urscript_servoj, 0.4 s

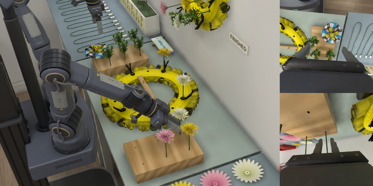R joints 32 3 17 128 -100 16 88, 455 -361 92, 67 -22 -71, 32 95 0, 26. L joints 2 -8 5 99 -19 90 2, 325 301 235, 0 0 -100, 0 100 0, 110. Torso joints 455. Base. Camera 59 -1425 1136, 19 77 -61, 94 -31 -10
servoj([0.5527, 0.0481, 0.2934, 2.2272, -1.7441, 0.2801, 1.5282]) # right
rq_move(194) # right
servoj([0.0417, -0.1408, 0.0792, 1.7339, -0.3386, 1.5623, 0.0422]) # left
rq_move(0) # left
set_torso([0.455])
set_base([0.000, 0.000, 0.0000])

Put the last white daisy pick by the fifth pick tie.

servoj([0.5545, 0.0702, 0.2914, 2.2200, -1.8057, 0.2855, 1.5838]) # right
set_base([0.000, 0.000, 0.0001])
